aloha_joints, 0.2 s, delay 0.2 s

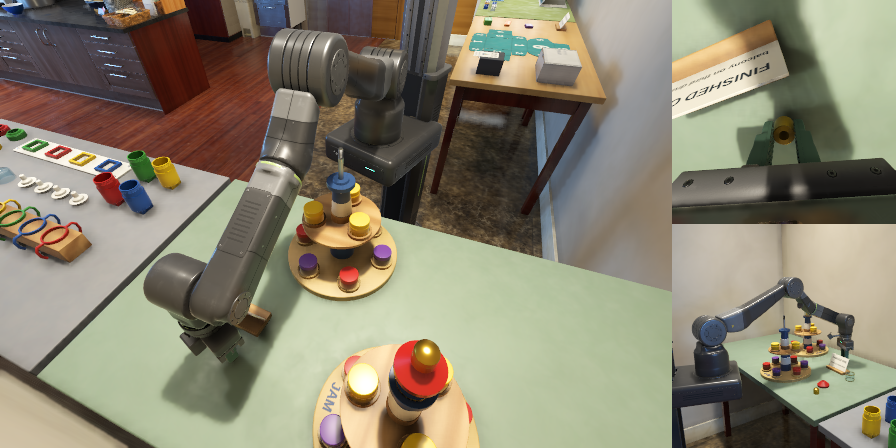R joints -18 77 37 0 66 18, 761 165 30, 0 0 -100, 0 100 0, 22. Torso joints 458. Base. Camera 799 498 626, -51 -48 -72, -66 75 -3
[-0.322, 1.335, 0.653, 0.000, 1.153, 0.317, 0.20, 0.458, 0.000, 0.000, 0.000]

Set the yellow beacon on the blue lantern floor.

[-0.328, 1.188, 0.736, -0.001, 1.214, 0.347, 0.10, 0.458, 0.000, 0.000, 0.000]
